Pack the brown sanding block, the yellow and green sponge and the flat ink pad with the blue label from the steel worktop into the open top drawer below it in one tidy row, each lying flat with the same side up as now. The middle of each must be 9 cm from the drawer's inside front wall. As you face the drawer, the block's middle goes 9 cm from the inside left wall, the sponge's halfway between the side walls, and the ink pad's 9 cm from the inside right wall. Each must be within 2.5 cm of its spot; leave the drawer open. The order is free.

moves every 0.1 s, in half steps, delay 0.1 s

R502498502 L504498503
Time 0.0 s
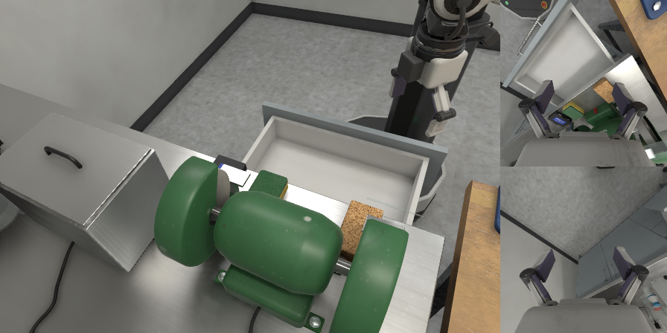C551 R466584527500600500530500405096e526481547 L562607364500600500530500405096e638533356

L504496503
Re498506500 Le493490503
Re502512500 L502498502e493492505
hold
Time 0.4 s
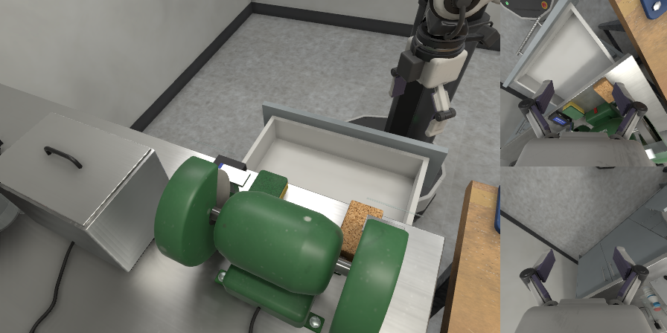C551 R466584527500600500530500405096e526482547 L562607364500600500530500405096e637532356

hold
hold
hold
L504500503500502500500
L500502498500510498500
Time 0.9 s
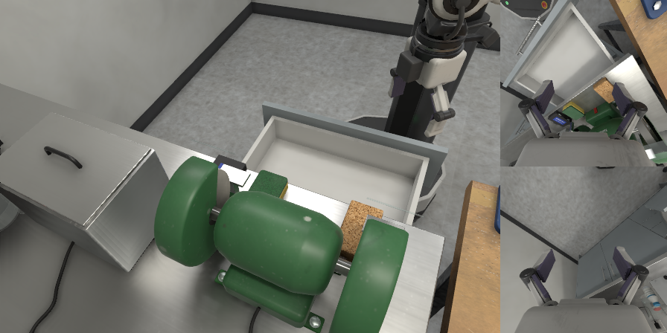C551 R466584527500600500530500405096e527482547 L561607364500600500530500405096e637532356

L499506496501520496500
R501500504 L495510493501530494500
L494512491500536492500
L494514489500538492500
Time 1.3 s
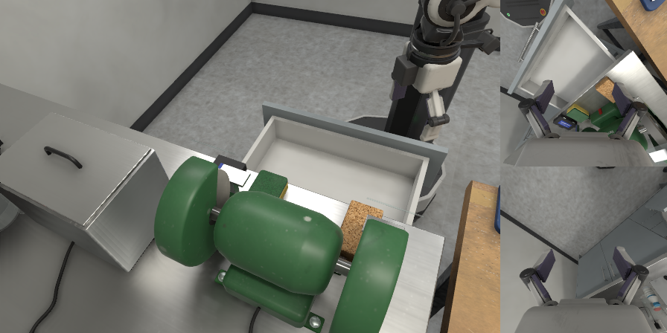C551 R466584527500600500530500405096e527482547 L561609363503600501518500402096e632525357

L494514491500538492500
L494514491500538492500
L492512488500540492500
L492512488498540491500
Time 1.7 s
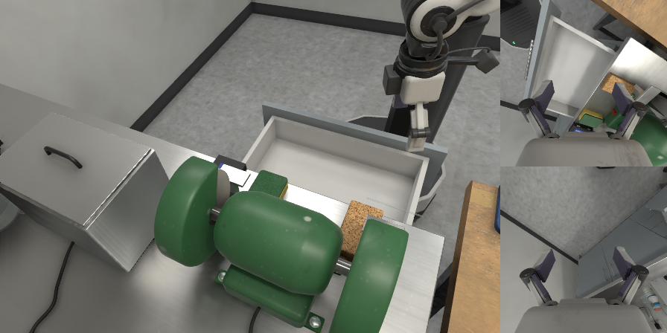C551 R466584527500600500530500405096e527482547 L559613360510599499488500401096e618515361

L492514488497538493500
L492514490497538493500
L494514489497538493497
L492514488495540493500
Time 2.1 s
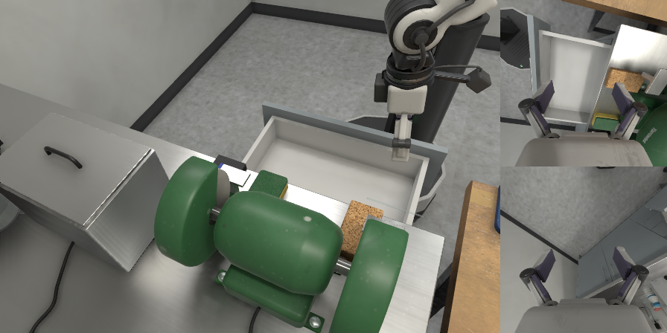C551 R466584527500600500530500405096e527482547 L557616358514599495465500406096e611512363

L492514488495540493500
L492512488493538493500
L492512488493538494500
L492514488493538494500
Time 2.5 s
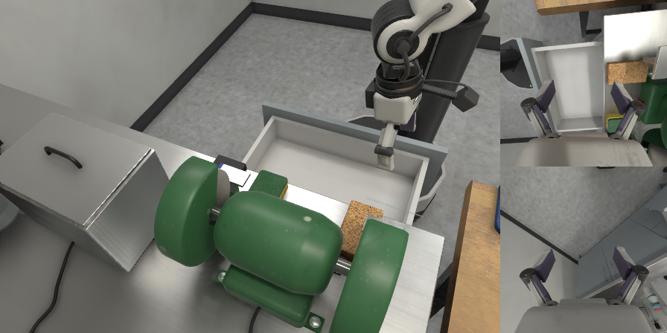C551 R466584527500600500530500405096e527482547 L555619354518597486438500422093e601510366

L492514488493538494500
L492514488493538494500
L492512488493538496500
L490512490493540496500
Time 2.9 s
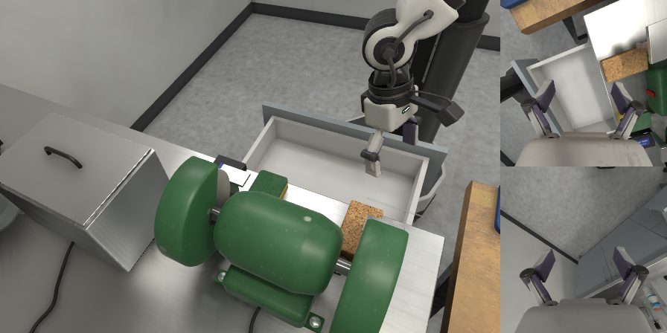C551 R466584527500600500530500405096e527482547 L553623351517596477419500441093e595511367

L490514488493540496497
L490514488493538496500
L490514488492538498500
L492514490490538498500
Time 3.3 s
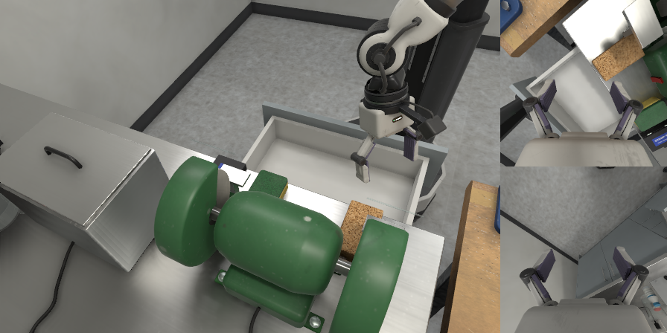C551 R466584527500600500530500405096e527482547 L550626349513595470407500462090e593512367

L492514490490540498500
L490512490492540500500
L490514488492538500500
L490514488492538500500
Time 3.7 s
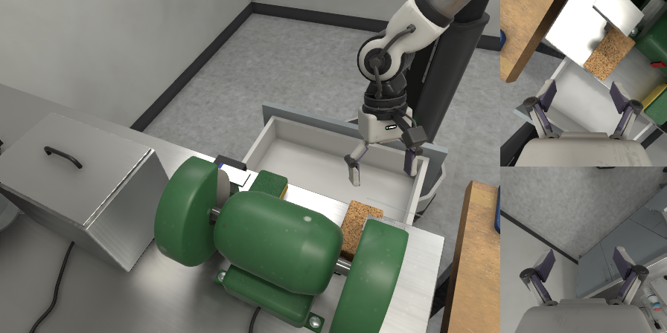C551 R466584527500600500530500405096e527482547 L548629346503592461400500492090e593515366

L490514488490538500500
L490512490491540502500
L492514490491538502500
L492514490491538502500
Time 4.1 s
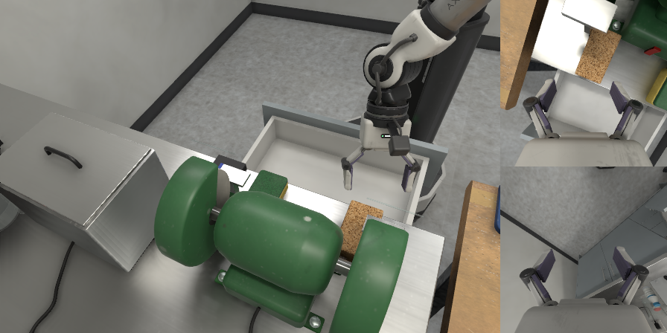C551 R466584527500600500530500405096e527482547 L545633343492590457402500519090e595519363

L490512490491538504497
L490510490493534505497
L493508493493526503500
L498504498496514501500
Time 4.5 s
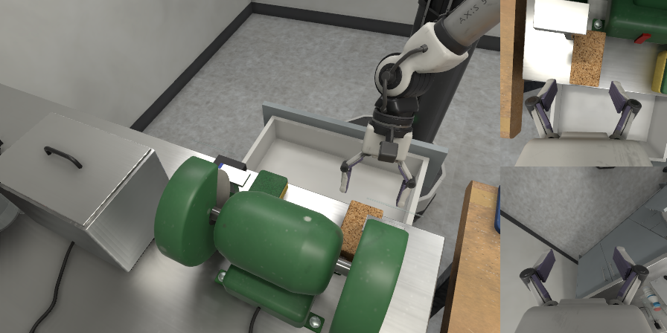C551 R466584527500600500530500405096e527482547 L543636341479587456409500543087e599523360

hold
L502496502
hold
hold
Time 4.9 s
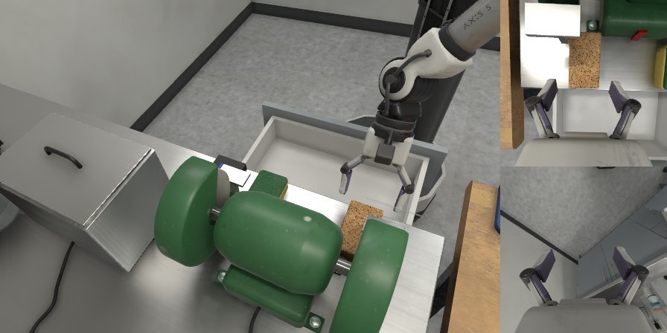C551 R466584527500600500530500405096e527482547 L543636340477587455411500546087e600524360

hold
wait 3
L503496505
L503494505
hold
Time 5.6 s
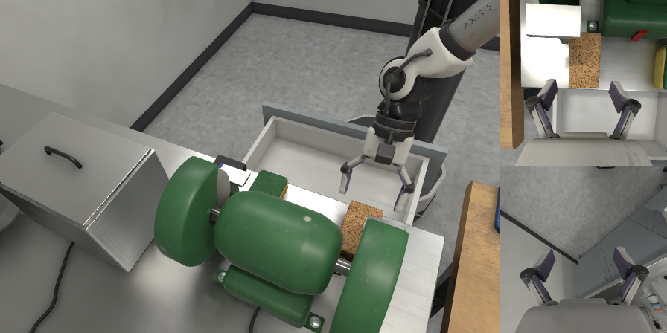C551 R466584527500600500530500405096e527482547 L543636340477587455411500546087e600524360

hold
hold
L497514493
L493530484
L490540478
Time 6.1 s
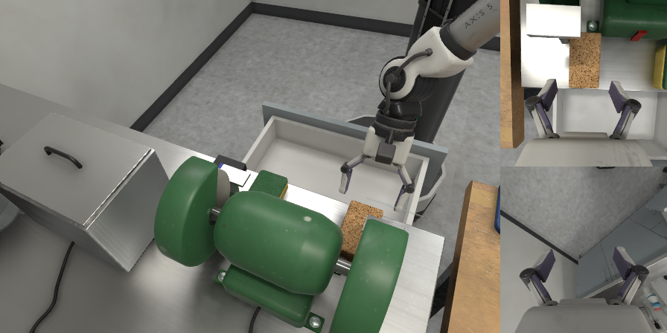C551 R466584527500600500530500405096e527482547 L543636340477586455411500546087e599524360

L490538478
L491530482
L495522487
L497510493
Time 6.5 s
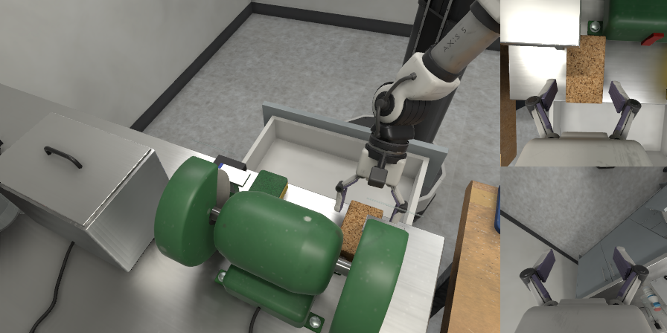C551 R466584527500600500530500405096e527482547 L540645335477587455411501546087e589529361

hold
L502496502
L502496502500500500460
L502496502500500500460
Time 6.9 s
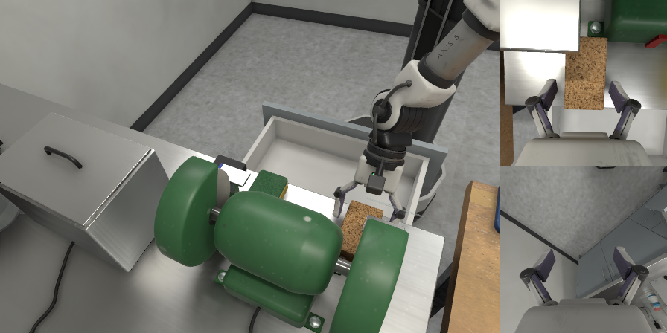C551 R466584527500600500530500405096e527482547 L540646334477587455411500546087e589529361

L502498502500500500460
L502498502500500500460
L502498502500500500490
L502498502500500500490
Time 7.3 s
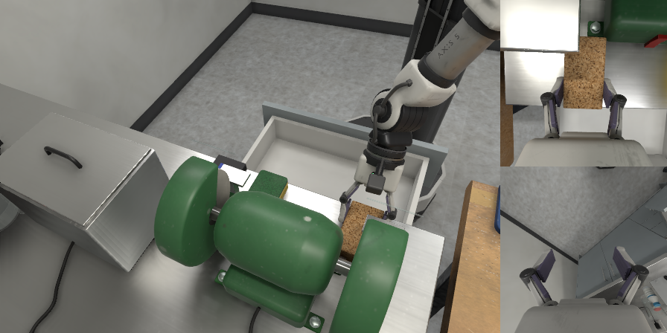C551 R466584527500600500530500405096e527482547 L540646334477587456411500546061e589529361

L503498505500500500490
L506494509
L511490518
L516488530
L522490541
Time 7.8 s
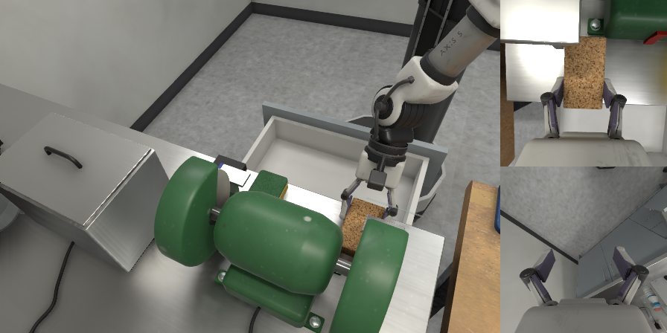C551 R466584527500600500530500405096e527482547 L541645337477587456411500546061e591528361

L522480543
L519468537
L514460523
L507460514
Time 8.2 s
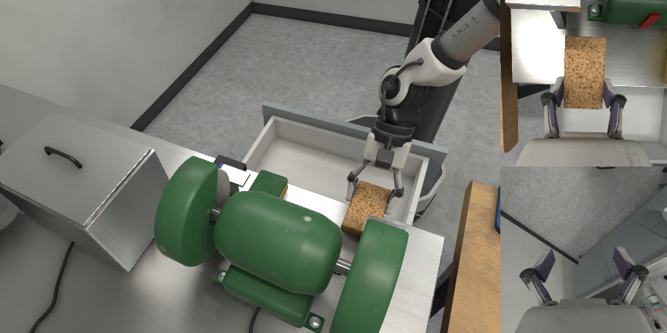C551 R466584527500600500530500405096e527482547 L545641343477587456411500546061e596526360

L505472507
hold
hold
L500498500
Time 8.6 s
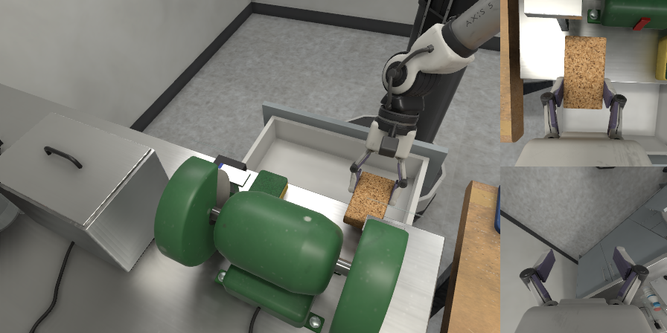C551 R466584527500600500530500405096e527482547 L545637344477587456411500546061e601524359

hold
L504496509500494502500
L510496522500484502500
L513496537498474500500
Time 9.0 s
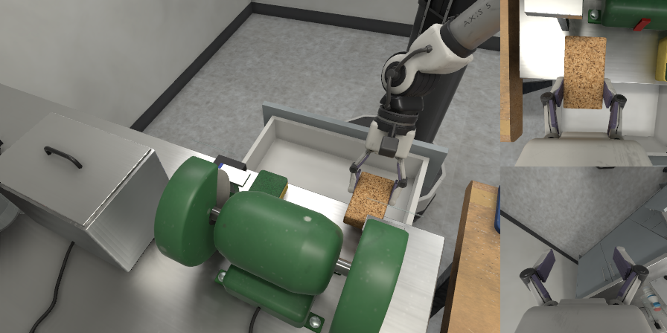C551 R466584527500600500530500405096e527482547 L545637345478587455410500544061e601524359

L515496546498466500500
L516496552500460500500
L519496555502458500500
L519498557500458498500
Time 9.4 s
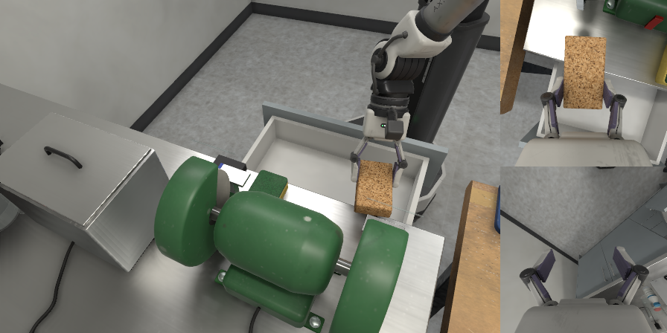C551 R466584527500600500530500405096e527482547 L549636355491586450401499517061e585518367

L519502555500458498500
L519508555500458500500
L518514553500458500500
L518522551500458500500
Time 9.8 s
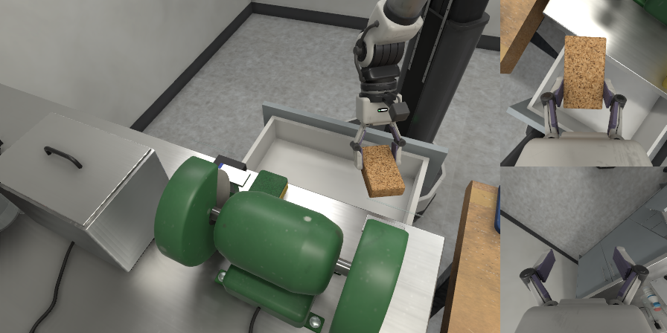C551 R466584527500600500530500405096e527482546 L552638366506586449401499488061e567516379

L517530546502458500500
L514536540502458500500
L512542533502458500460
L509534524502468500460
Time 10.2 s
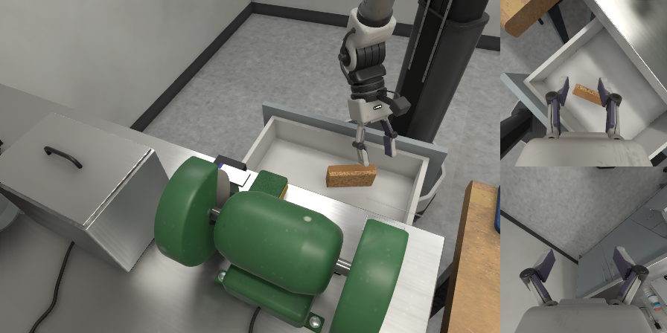C551 R466584527500600500530500405096e527482547 L555646374520586454409499459048e554521390

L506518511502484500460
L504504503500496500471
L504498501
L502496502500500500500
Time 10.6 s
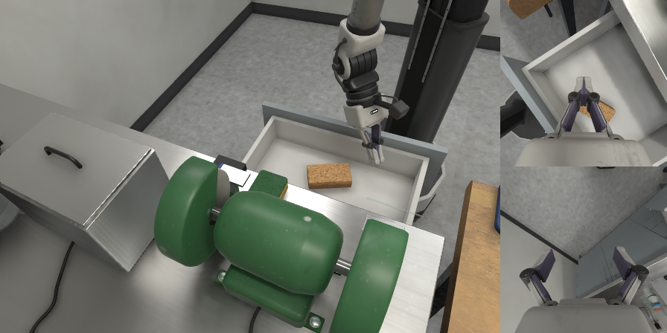C551 R466584527500600500530500405096e527482547 L555648375524586455412500453000e552523391

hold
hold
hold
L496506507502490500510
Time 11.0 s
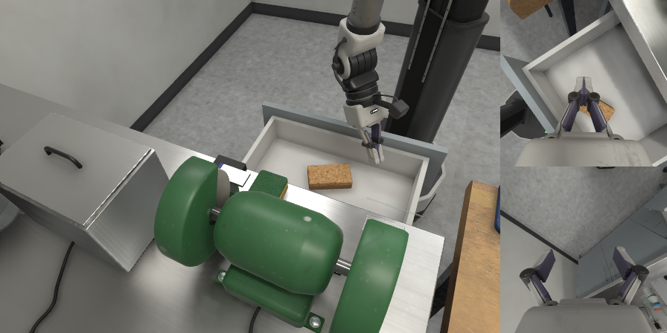C551 R466584527500600500530500405096e527482547 L555648375524586456412500453000e551523391

L491516513504478503520
L487524516504466503500
L482528519505462503513
L480530520505460505500
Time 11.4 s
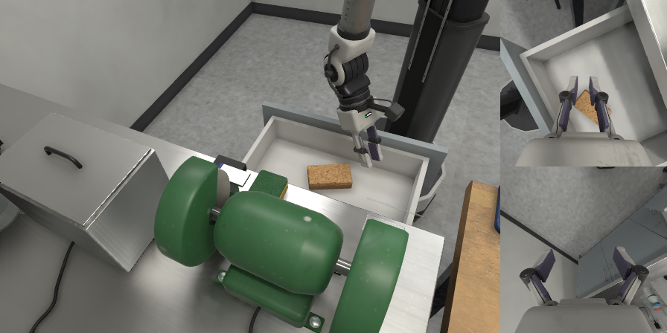C551 R466584527500600500530500405096e527482547 L553652377530588462421500439023e549525393

L482530519505458507514
L482530519505458507500
L482530519505458507514
L481532521505458507500
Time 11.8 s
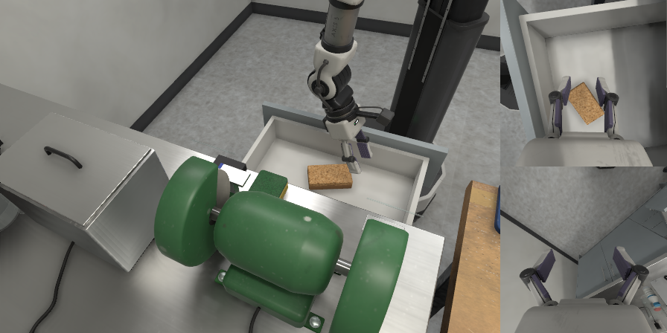C551 R466584527500600500530500405096e527482547 L549658381535590474442500419047e545531396

L481530521505458507514
L481530521505460507500
L480530520503460507514
L482530519503460507500
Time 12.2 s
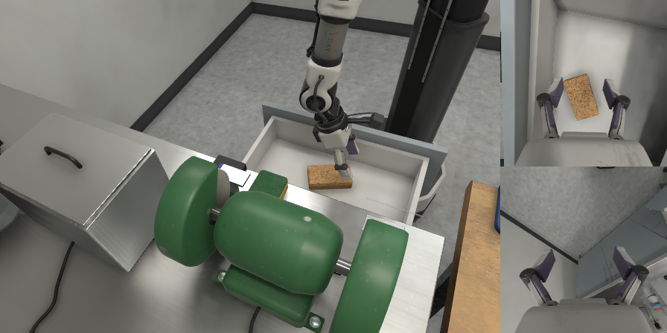C551 R466584527500600500530500405096e527482547 L544666385537592489471500404078e542539397

L482528519502460509510
L484526517500464508500
L487520514501472506500
L492510509501484504500
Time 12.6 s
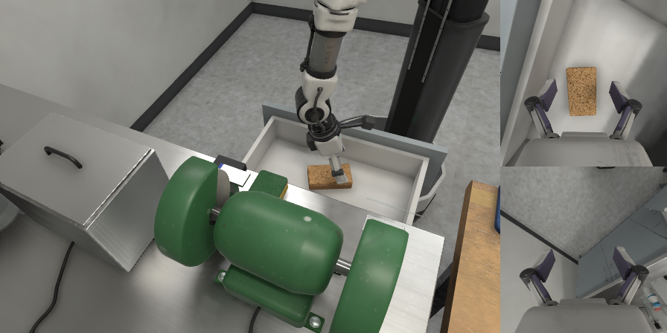C551 R466584527500600500530500405096e527482547 L540671388535594498495500400088e541544397

hold
hold
L504498501500500500500
hold
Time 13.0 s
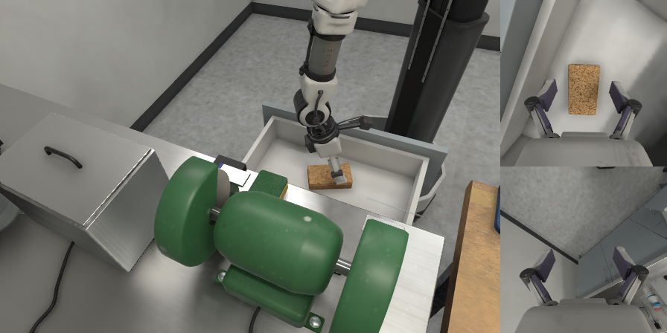C551 R466584527500600500530500405096e527482547 L540672389534594499498500400088e542544397

L504506501
L506522501
L508536502
L508540502
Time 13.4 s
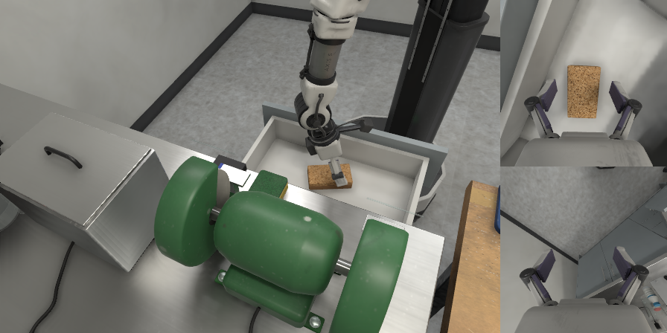C551 R466584527500600500530500405096e527482547 L540675389534594500498500400088e541546397

L508538502
L506530501
L506518501
hold
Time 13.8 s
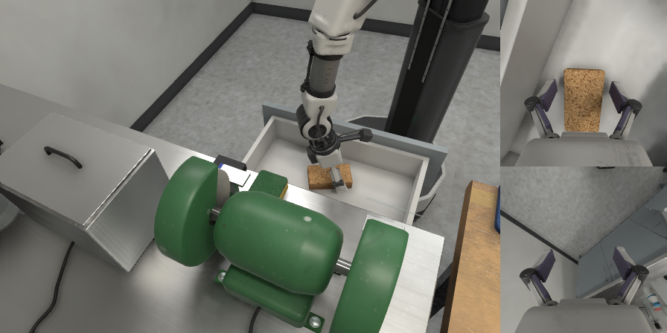C551 R466584527500600500530500405096e527482547 L541682388534594500498500400088e540554397

hold
hold
L502498500500502500460
L502498500500502500460
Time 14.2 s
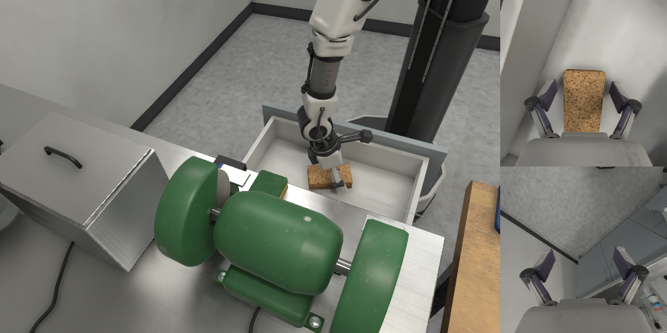C551 R466584527500600500530500405096e527482547 L541683388534594499497500400084e540555397

L502498502500500500460
L502498502500500500460
L502500500498500500490
L502498500498500500490
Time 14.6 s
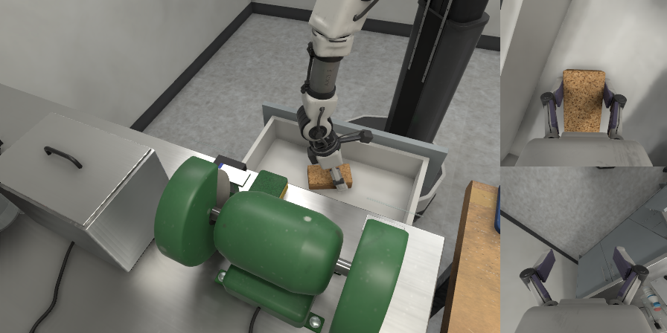C551 R466584527500600500530500405096e527482547 L541683388534594499497500400061e540555397

L502490502500500500490
L502476502
L502458500
L504446501
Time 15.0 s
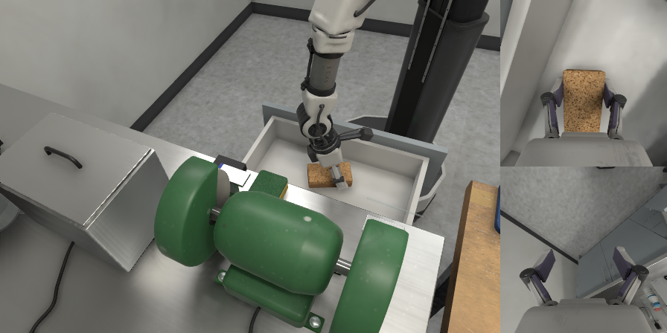C551 R466584527500600500530500405096e527482547 L541680388534594499497500400061e540553397

L504452501
L502474502
hold
hold
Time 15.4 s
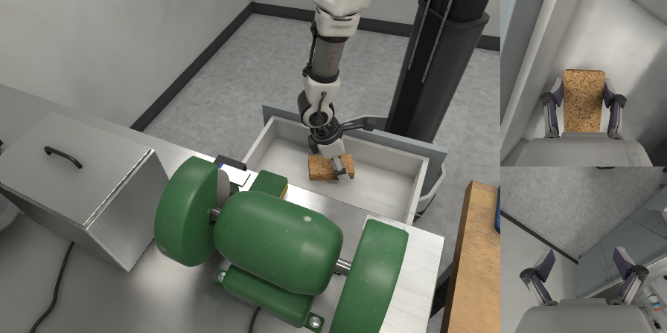C551 R466584527500600500530500405096e527482547 L541672389534594499497500400061e542545396

hold
hold
hold
L518496491500510502500
L535498479500520500500
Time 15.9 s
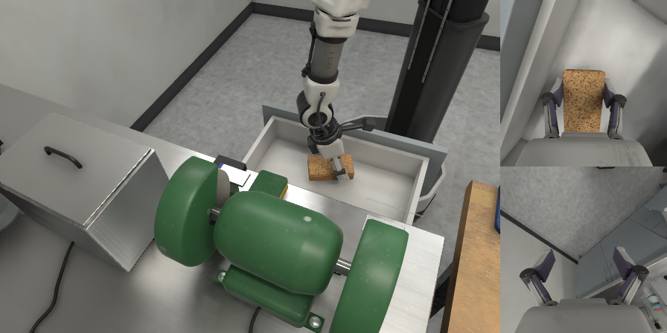C551 R466584527500600500530500405096e527482547 L541673388534594499497500400061e542545396

L550498467500528500500
L559498463498532500500
L563496460498536500500
L566498458498538500500
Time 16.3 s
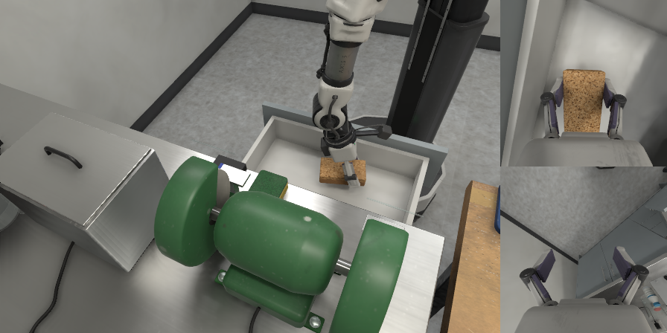C551 R466584527500600500530500405096e527482547 L551673382533594493477501403061e548544387

L566504458498534500500
L563512460498528500500
L549528469498518500500
L530540482498510500500
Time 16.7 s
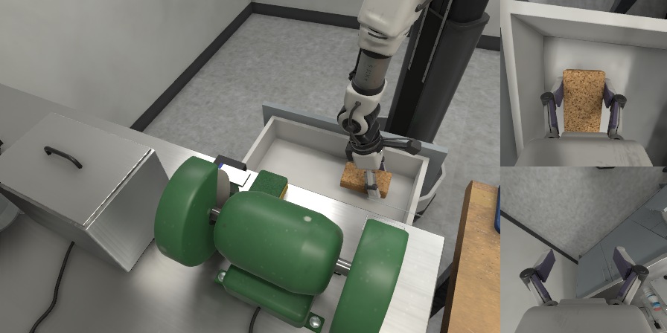C551 R466584527500600500530500405096e527482547 L562674374531594486458500409061e555544379

L514542493
L506532501498500500518
L501516504500500500500
hold
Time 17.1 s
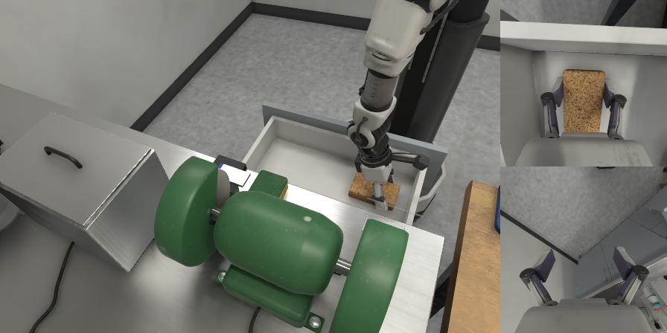C551 R466584527500600500530500405096e527482547 L566682371531594484454500411070e555553379

hold
hold
hold
hold
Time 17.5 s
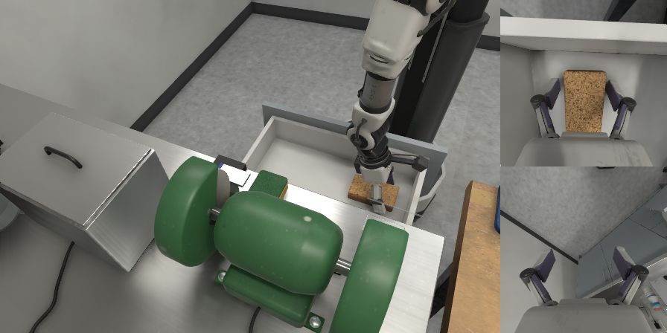C551 R466584527500600500530500405096e527482547 L566683371530594485454500411079e555553379

L502466502500498502500
L504434503501492504500
L504412503502480509500
L505414503504470511500
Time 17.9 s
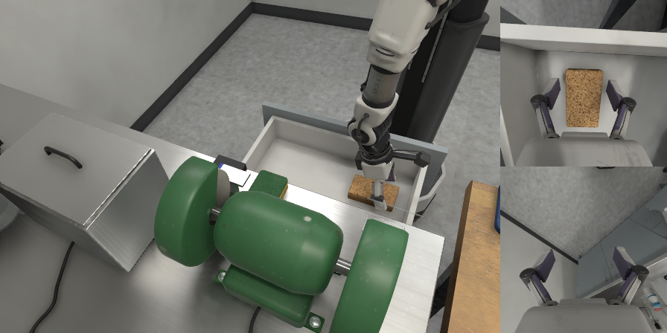C551 R466584527500600500530500405096e527482547 L566675371529595486457500410079e562543374

L502416502505464513500
L499418504505462515503
L493420505505462517500
L485420503503462517500
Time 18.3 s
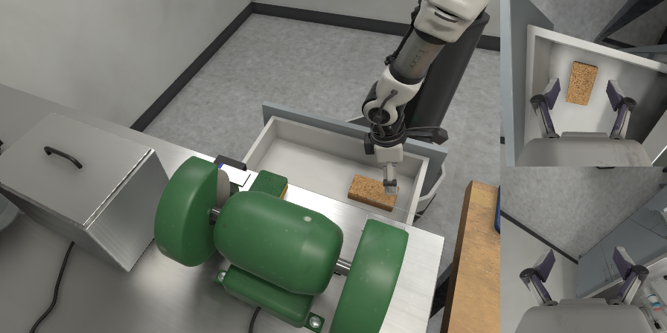C551 R466584527500600500530500405096e527482547 L565658371521598495480500402082e581529365

L475422501503460517500
L465428501501460516500
L453436499499460516500
L444446497499462516503
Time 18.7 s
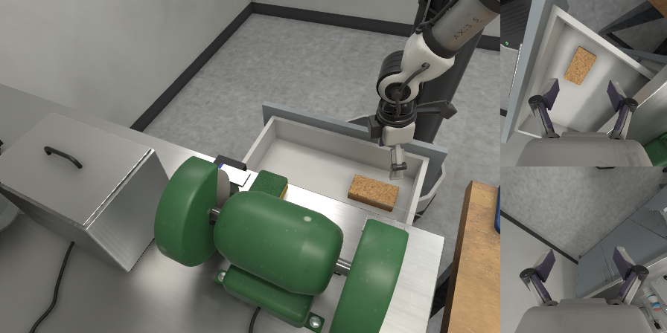C551 R466584527500600500530500405096e527482547 L559643371509600501507500400082e595521362

L434456495496462518500
L427468495494462517500
L424478495494462517500
L422488494494462517500
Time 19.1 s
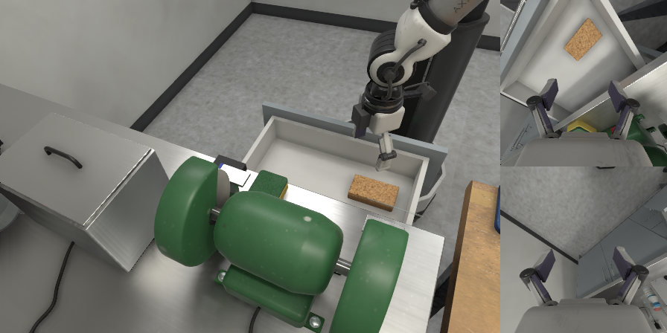C551 R466584527500600500530500405096e527482547 L547636370499600499530500405085e591516366

L422494492492462517500
L422498492491464516500
L422500494491462516500
L422502494489462516503
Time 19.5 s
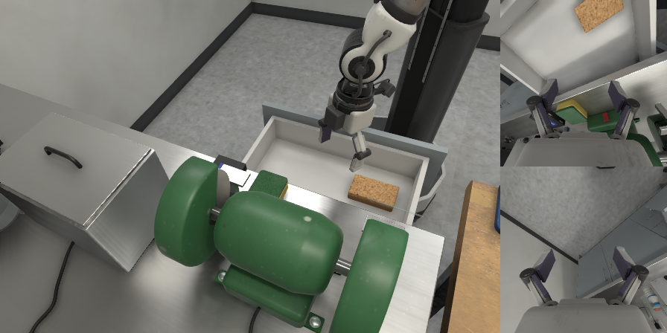C551 R466584527500600500530500405096e527482547 L531635368490599493554500416085e577513374

L422502492489462514500
L422500492487462514500
L422500492485464513500
L424500493485464511500
